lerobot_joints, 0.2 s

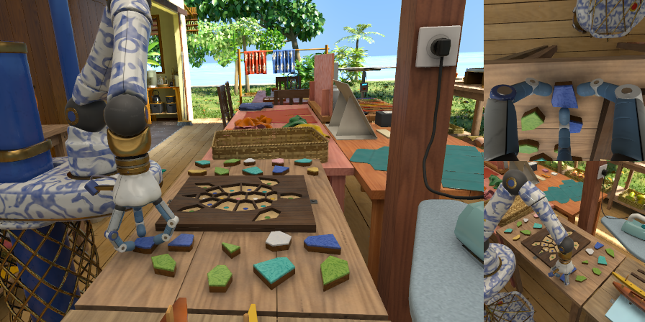R joints 19 35 -40 116 34 40 -138, 319 -325 13, 0 -2 -100, 53 84 -1, 42, tips 0 -29 133, 25 15 133, -25 15 133. Torso joints 506. Base. Camera 579 -893 348, -10 95 -28, 99 9 -4
{"j1.pos": 18.7, "j2.pos": 34.8, "j3.pos": -39.9, "j4.pos": 115.8, "j5.pos": 33.7, "j6.pos": 40.2, "j7.pos": -137.5, "grip.pos": 30, "thumb_x.pos": 0.0, "thumb_y.pos": -28.9, "thumb_z.pos": 132.9, "index_x.pos": 25.1, "index_y.pos": 14.6, "index_z.pos": 132.7, "middle_x.pos": -25.2, "middle_y.pos": 14.7, "middle_z.pos": 132.7, "t1.pos": 506.1, "forward.pos": 0.0, "left.pos": 0.0, "turn_left.pos": 0.0}

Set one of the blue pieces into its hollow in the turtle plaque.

{"j1.pos": 18.3, "j2.pos": 34.7, "j3.pos": -41.2, "j4.pos": 116.9, "j5.pos": 34.8, "j6.pos": 40.0, "j7.pos": -139.3, "grip.pos": 30, "thumb_x.pos": 0.0, "thumb_y.pos": -28.8, "thumb_z.pos": 132.9, "index_x.pos": 25.2, "index_y.pos": 14.2, "index_z.pos": 132.1, "middle_x.pos": -25.3, "middle_y.pos": 14.3, "middle_z.pos": 132.1, "t1.pos": 506.3, "forward.pos": 0.0, "left.pos": -0.1, "turn_left.pos": 0.0}
